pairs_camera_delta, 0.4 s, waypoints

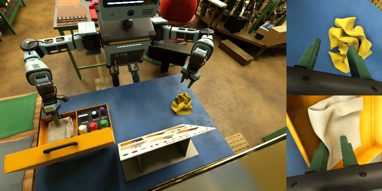R -493 157 815, 14 93 33, 30 28 -91, 24. L 285 -79 938, -6 60 80, 62 65 -44, 50. Base. Camera 812, 6 -60 -80

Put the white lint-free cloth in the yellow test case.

R: position x=-9 y=-54 z=-20 rotation rx=+3.9 ry=-1.2 rz=+1.3 | L: position x=+0 y=+0 z=+0
